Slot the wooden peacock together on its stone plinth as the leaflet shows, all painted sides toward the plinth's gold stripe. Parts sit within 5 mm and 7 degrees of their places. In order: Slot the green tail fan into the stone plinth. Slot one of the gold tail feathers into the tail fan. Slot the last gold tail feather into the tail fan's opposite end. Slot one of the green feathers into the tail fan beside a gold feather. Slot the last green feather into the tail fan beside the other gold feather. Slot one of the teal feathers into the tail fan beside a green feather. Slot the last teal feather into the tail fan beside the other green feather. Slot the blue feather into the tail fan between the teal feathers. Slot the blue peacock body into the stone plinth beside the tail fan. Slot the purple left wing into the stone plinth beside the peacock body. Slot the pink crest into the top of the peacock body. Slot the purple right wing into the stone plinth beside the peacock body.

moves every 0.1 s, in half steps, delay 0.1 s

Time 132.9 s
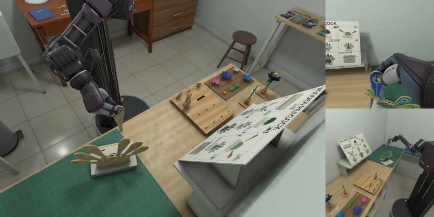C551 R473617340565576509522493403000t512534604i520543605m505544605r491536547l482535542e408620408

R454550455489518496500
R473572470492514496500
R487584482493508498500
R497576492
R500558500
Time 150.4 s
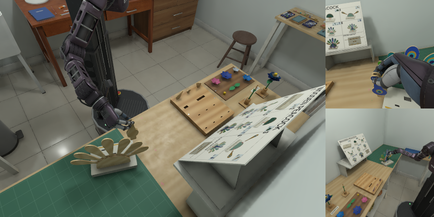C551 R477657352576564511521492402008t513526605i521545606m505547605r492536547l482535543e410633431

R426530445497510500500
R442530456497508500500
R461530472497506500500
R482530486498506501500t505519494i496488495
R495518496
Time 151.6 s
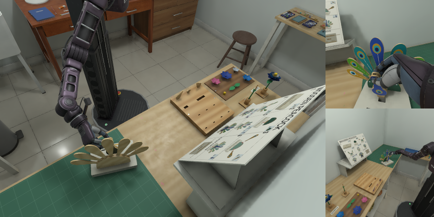C551 R461667340577563504513490401008t514525605i522544606m505547605r492536547l482535543e415633427

hold
hold
R502500499504500502500
R499504498515502506500
R498506497518502507500m499496498
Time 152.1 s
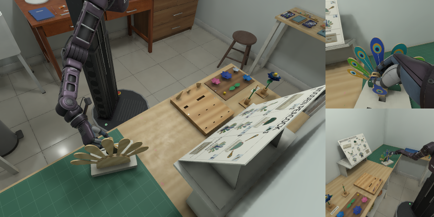C551 R461667340577564504513491401008t514525605i522544605m506547605r492536547l482535543e415632427

R500508500511502504500
R501506502504500502500
R504506502
R503504500
R501504502
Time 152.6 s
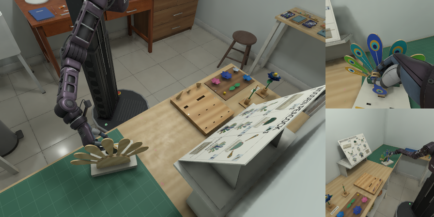C551 R461669339575565509512500401008t514525605i522544605m506547605r492536547l482535543e416630424

R502506503
R502510503
R502512503
R503498500
R504496502
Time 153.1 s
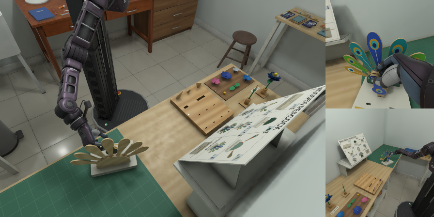C551 R460670339575565509512499401008t516525605i522544605m505547604r492536547l482535543e417630424

R504498502
hold
Rt501519493m500496499
hold
hold
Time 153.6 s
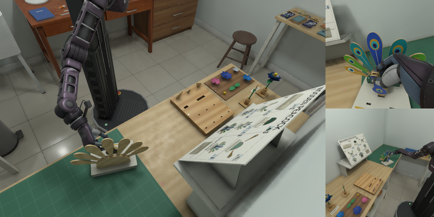C551 R461669339575566509512500401008t515525605i522544605m506547605r492536547l482535543e416630424

R501492502
R502484503
R501484502502498499500
R500488503506496498500
R500494500506496498500
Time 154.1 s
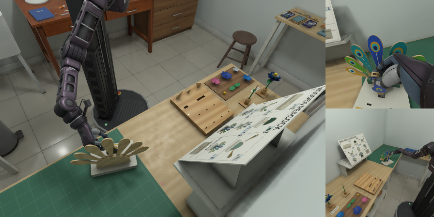C551 R460668339575565510513500401008t514525605i522544605m506548606r492536547l482535543e415630424

R501496502
hold
hold
hold
R502502503502504503500
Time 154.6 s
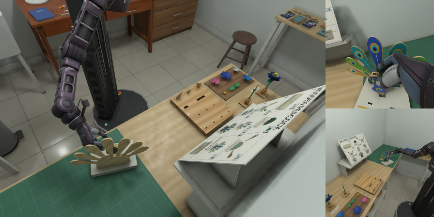C551 R460667339575564513514503401008t514525605i522544605m506548606r492536547l482535543e415628423

R502504503506512508500
R502506503506514511500
R502506503
R502506503
R504506502
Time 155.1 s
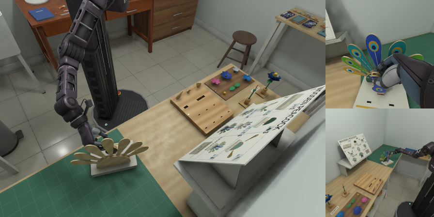C551 R460668339573568510507506400008t514525605i522544605m506548606r492536547l482535543e413628424

R504504502
R501504502
R501504502t504519494
R502506503
R502508503
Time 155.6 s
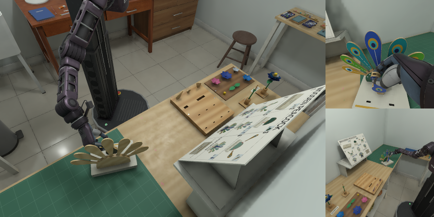C551 R460670339573568510507506400008t514525605i522544605m506548606r492536547l482535543e414629423

R501510504
R501510502
R501510502
R502510503
R502512503
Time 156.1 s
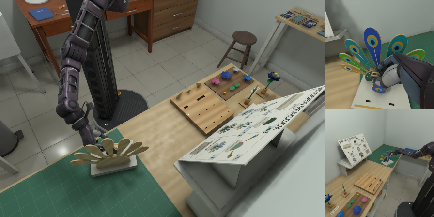C551 R460672339573568510507506400008t515525605i522544605m506548606r492536547l482535543e416629423

R502512503
R501508502
hold
R502502503
R502502503
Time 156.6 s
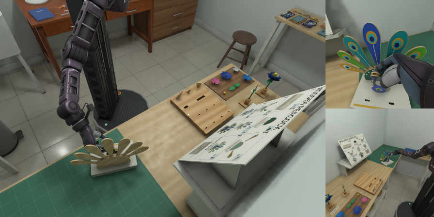C551 R460674339573568510507506400008t515525605i522544605m506548606r492536547l482535543e417630423

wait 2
Rt502515495i496491496
R502498503t501505499i498497499m500498499
Rt500499500i500501500m500501500
Rt500497500i501503500m500503500
Rt500495500i501505500m500505500
R501494502t499493499i500513499m500509499r500500503l500500501
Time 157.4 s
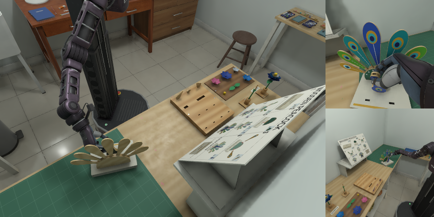C551 R460674339573568510507506400015t514522605i522548606m506551606r492536547l482535543e416630423

R496478501t499498500i499510500m499506500r500499503l500498504
R494462502t499502500i498506500r500498506l500499503
R503460510498498501500r500499504
R518468521497496502500r500500503l501499502
R544478539492492506500i499499500r500500502l501499503
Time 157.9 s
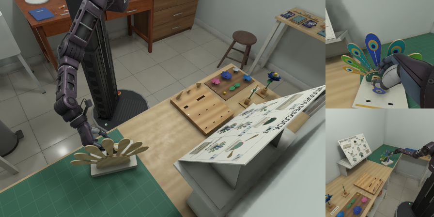C551 R461667341572569510508505401023t513521605i521557605m505557606r492534553l482533547e411628425

R569486556490490510500
R585492571488486514500r500500502
R592496576488486514500l500500501
R593500581486484515500r500500501
R592502583486486515500
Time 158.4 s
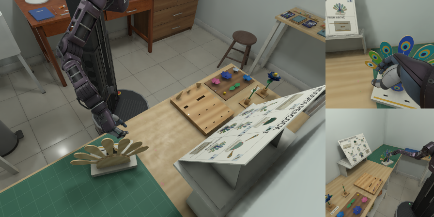C551 R478666355564576510518498402022t513522605i520556605m505557606r492534555l482532549e408631430

R589504583485486516500
R588506584485486516500
R587508587486486518500
R585510587484486519500
R584512589484486519500
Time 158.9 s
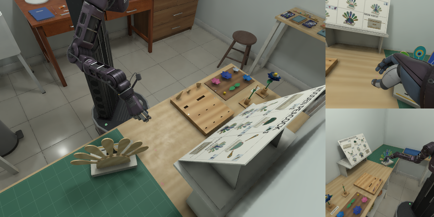C551 R501668378549587505531488406022t513522605i520556605m505557606r492534555l482532550e417642437

R581514589483486520500
R580516590483488520500
R577518593484488522500
R575520594484490522500
R575522597482490523500e568524534
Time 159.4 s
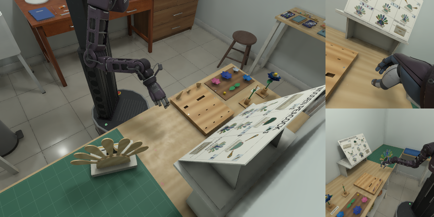C551 R518672398534594497542482411022t513522605i520556605m505557606r492534555l482532550e430649444

R570526597481490524500
R565530597479490526500
R558532594480490523500
R550534587481490522500
R535536564486494518500
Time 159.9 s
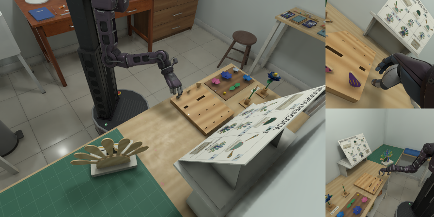C551 R534680422515597483554477419022t513522605i520556605m505557606r492534555l482532550e447654455

R522538539490496513500
R509542516
R504542505
R500528500
R498510501500500500500
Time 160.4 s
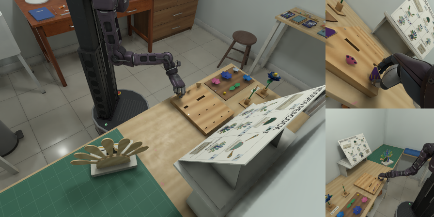C551 R538690428508597477557477421022t513522605i520556605m505557606r492534555l482532550e453655461

R498502501
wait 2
Rt499506500i500495500m500494500
R500496500
Rt500506500i500494500m500494500
Rt500506500i500494500m500494500
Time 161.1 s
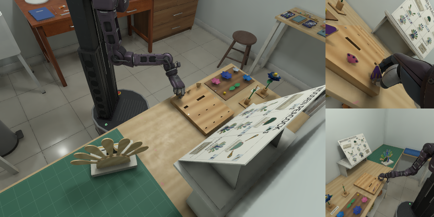C551 R538690428508597477557477421013t512526605i520552606m505552606r492534555l482532550e453655461

Rt500506500i500494500m500494500
Rt500506500i500494500m500494500
Rt500506499i500494499m500494499
Rt502517493i498492496m499492495r500500499
Rt504532481i496485492m499485490r500500497l500500498
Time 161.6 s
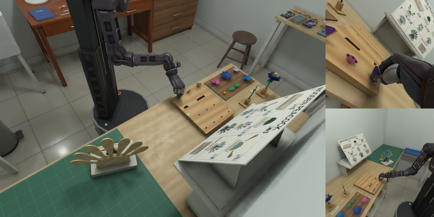C551 R538690428508597477557477421001t513532605i520545606m505546606r492534555l482532550e453655461

Rt507542469i495480488m498480485l501500498
Rt507540471
Ri494479488m499479485r500500498l501501498
Rr500500498
Rt507538472r500500498l500500498
hold
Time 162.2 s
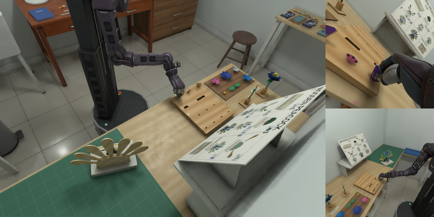C551 R538690428508597477557477421000t512535604i520545605m505545605r492534551l483533546e453655461

Rr500500498l500500498
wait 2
Rr499501498l500501499
hold
R500490503e500498490
R500472503
R495460496
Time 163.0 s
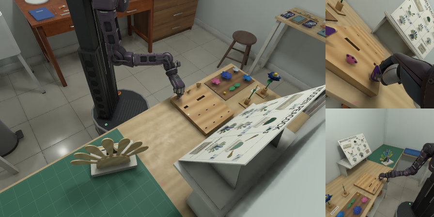C551 R538689428508597477557477421000t512535604i520545605m505545605r491535548l482534544e453655461

R486462485500502500500
R470468467500504500500
R453472448500506500500e470502493
R436476431501508502500e459502496
R427480422501510502500e457502500
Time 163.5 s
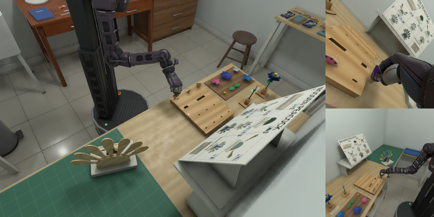C551 R529680418507597477554478419000t512535604i520545605m505545605r491535548l482534544e447655457

R425482419498510501500e455496486
R425486416498510501500
R424488415498510501500
R424492415500512500500
R424494415500512500500
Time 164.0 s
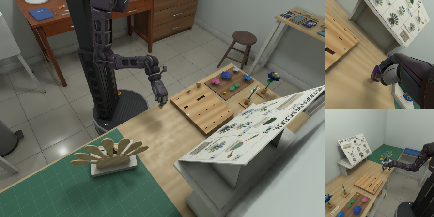C551 R512677399504597477548478415000t512535604i520545605m505545605r491535548l482534544e437654453

R425496416498510501500
R425498416498510501500
R423502417498512501500t508538473i494478487r500501499l500501499
R425504416500512500500e462474469
R425506416498514501500e465472466
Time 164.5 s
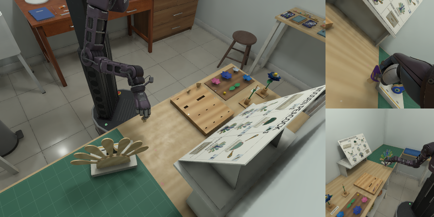C551 R491677375502597477539478411000t513535604i520545605m505545605r491536547l482535543e424647443

R426508418498514501500e473476470
R427512419497514500500e481480474
R434516425499514498500
R443518438498514501500
R459522456498512501500
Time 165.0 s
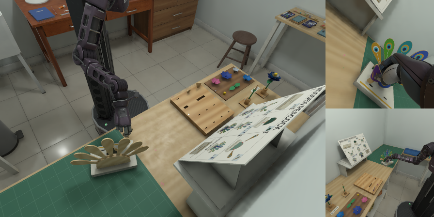C551 R473680355499597476528477407000t513535604i520545605m505545605r491536547l482535543e420642436

R476526475498508501500
R492522489
R499512498500502500500
hold
hold
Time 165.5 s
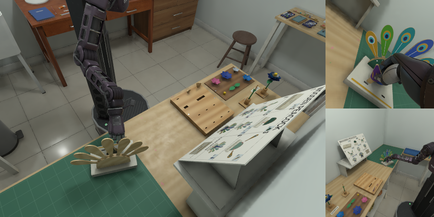C551 R470685351498597476524477406000t513535604i520545605m505545605r491536547l482535543e421642436

hold
R502500503
R502506503497500500500
R501510504
R501510504499500498500
R501510502
R500508500t507538474m498478484
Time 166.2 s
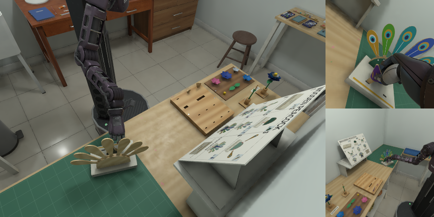C551 R470686352499597475524476406000t513535604i520545605m505545605r491536547l482535543e422643437

R499506498
R500504500
R501506502
R502508503
R502512503
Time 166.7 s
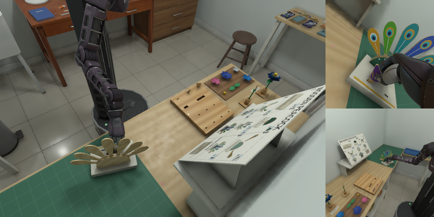C551 R470688351499597475524476406000t513535604i520545605m505545605r491536547l482535543e422643437

R501514502
R500514503
R501516502
R501516502
R501514502
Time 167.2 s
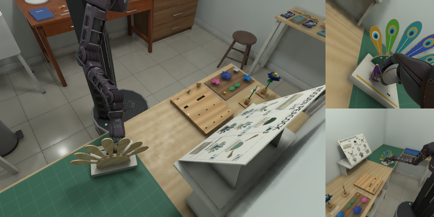C551 R470690351499597475524475406000t513535604i520545605m505545605r491536547l482535543e423644437

hold
R500506503
hold
hold
R500502500t505532481i495482490m498482488
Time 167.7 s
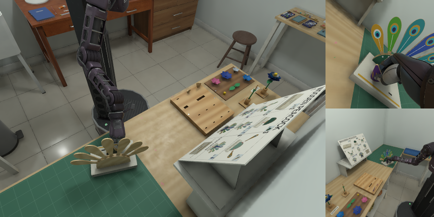C551 R470692351499597475524476406000t513534604i520545605m505545605r491536547l482535543e424644438

R500500500t502513495i498493497m499493496
Rt500499500i500501500m500501500
R501496502t500497500i500503500m500503500
R501476504t500496500i500505500m500504500
R503448508t500489500i500511500m500511500r500498502l500499501
R513424520502496496500m500509500r500498505l500498505
R529412536506492491500t500493500i500506500m500506500r500499504l500499503
